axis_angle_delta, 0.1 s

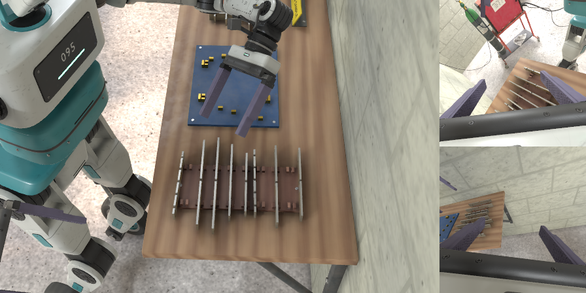R 360 -360 1077, 72 42 -55, 24 -89 -38, 128. L 471 65 1044, -15 -80 -59, -83 43 -36, 128. Base. Camera 781 -628 1921, -26 56 -79, 92 40 -2

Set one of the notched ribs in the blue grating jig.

right position: 0.0 0.0 0.0
left position: 1.3 0.0 -1.9; rotation: 0.49 0.31 0.82 8.6; gripper: 9.2
